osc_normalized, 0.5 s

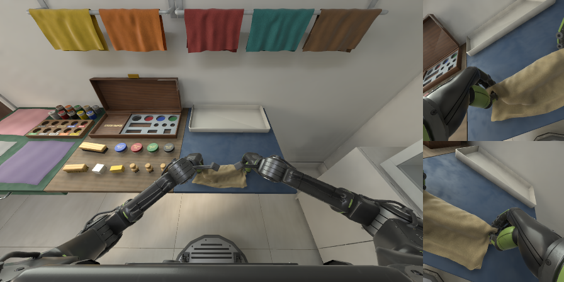R 433 -151 827, 2 14 -99, 100 -1 2, 1, tips 16 44 120, 21 59 124, 4 61 124, -13 60 122, -27 62 109. L 429 50 828, 3 -15 -99, -100 -2 -3, 0, tips 16 -42 122, 21 -58 125, 4 -55 124, -13 -52 121, -27 -54 109. Base. Head 0 49. Camera 100 -1 1404, 66 0 -75, 0 -100 0

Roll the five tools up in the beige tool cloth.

[0.006, 0.003, 0.006, 0.000, 0.000, 0.000, 1.00, 0.000, 0.026, -0.002, 0.001, -0.018, -0.001, 0.000, -0.024, -0.002, 0.000, -0.024, 0.000, -0.001, -0.026, 0.000, 0.000, 0.000, 0.000, 0.000, 0.000, 0.000, 1.00, 0.000, 0.000, 0.000, 0.000, 0.000, 0.000, 0.000, 0.000, 0.000, 0.000, 0.000, 0.000, 0.000, 0.000, 0.000, 0.000, 0.000, 0.000, 0.000, 0.000]
